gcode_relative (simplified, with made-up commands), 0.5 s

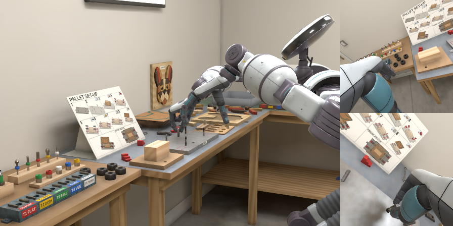R 720 -258 63, 2 -21 -98, 93 -36 10, 0, tips 21 45 154, 24 73 155, 9 55 85. L 572 329 228, 1 0 -100, -100 0 -1, 119, tips 22 14 152, 30 -130 154, 6 -130 154. Base. Camera 542 1976 555, 10 -98 -18, -100 -10 -1

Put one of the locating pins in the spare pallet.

T1 G91 G1 X0.2 Y-0.1 Z-5.0 A0.0 B0.0 C0.0 S0.4
